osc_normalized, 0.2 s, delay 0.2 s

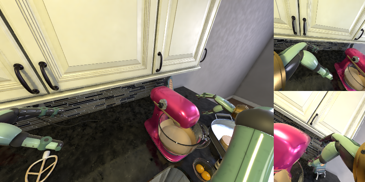R 318 -491 331, 70 25 -67, 70 -10 70, 68, tips 13 0 105, 18 88 105, 3 73 105. L 315 53 474, 10 -81 -58, -99 -16 5, 81, tips 13 10 103, 18 -89 104, 3 -89 105. Camera 135 -42 632, 77 -37 -52, -43 -90 0

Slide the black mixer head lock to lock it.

[0.206, 0.000, -0.082, 0.174, 0.228, 0.007, -0.28, 0.000, 0.011, 0.000, 0.000, -0.007, 0.003, 0.000, -0.009, 0.001, 0.001, 0.003, 0.000, 0.000, 0.000, 0.000, -1.00, 0.000, 0.000, 0.000, 0.000, 0.000, 0.000, 0.000, 0.000, 0.000]
